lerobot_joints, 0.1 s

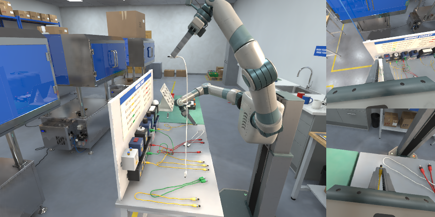R joints 90 59 -106 99 -69 103 -138, 431 -406 885, -60 0 -80, 3 100 -2, 12. L joints 149 36 -92 62 -80 107 27, 594 344 1572, 62 0 -79, 0 -100 0, 15. Torso joints 682. Base. Camera 544 1177 1623, 11 -93 -35, -99 -12 0
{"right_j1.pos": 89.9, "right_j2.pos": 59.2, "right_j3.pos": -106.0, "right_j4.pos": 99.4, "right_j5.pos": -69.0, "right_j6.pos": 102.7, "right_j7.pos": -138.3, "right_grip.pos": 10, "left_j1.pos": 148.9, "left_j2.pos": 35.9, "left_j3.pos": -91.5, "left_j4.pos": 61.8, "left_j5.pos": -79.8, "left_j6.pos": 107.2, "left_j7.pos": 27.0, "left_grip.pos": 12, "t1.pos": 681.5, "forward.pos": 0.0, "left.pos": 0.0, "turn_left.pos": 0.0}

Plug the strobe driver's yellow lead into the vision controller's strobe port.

{"right_j1.pos": 94.7, "right_j2.pos": 55.1, "right_j3.pos": -105.3, "right_j4.pos": 103.9, "right_j5.pos": -65.1, "right_j6.pos": 100.9, "right_j7.pos": -121.6, "right_grip.pos": 0, "left_j1.pos": 149.0, "left_j2.pos": 35.7, "left_j3.pos": -91.7, "left_j4.pos": 61.4, "left_j5.pos": -79.8, "left_j6.pos": 107.2, "left_j7.pos": 26.7, "left_grip.pos": 0, "t1.pos": 680.3, "forward.pos": 0.2, "left.pos": 0.0, "turn_left.pos": 0.0}
